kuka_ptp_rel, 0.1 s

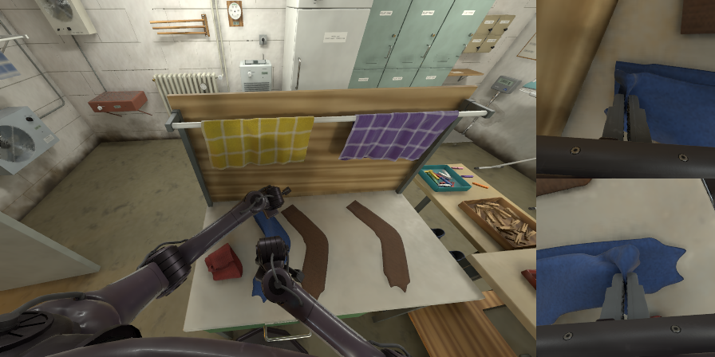R joints 9 6 -62 102 45 -102 125, 343 38 861, 6 2 -100, -95 30 -6, 4. L joints 33 13 -45 74 -21 -80 9, 607 108 860, 40 26 -88, -68 -56 -48, 4. Torso joints 810. Base. Head 9 45. Camera 136 13 1524, 70 11 -71, 15 -99 0

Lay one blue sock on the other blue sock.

R: PTP_REL {A1 -0.67, A2 -1.05, A3 0.79, A4 -1.64, A5 -0.33, A6 0.73, A7 -1.03}
R: GRIP(3.7)
L: PTP_REL {A1 0.60, A2 0.26, A3 -1.94, A4 -1.09, A5 0.98, A6 0.46, A7 0.60}
L: GRIP(3.8)
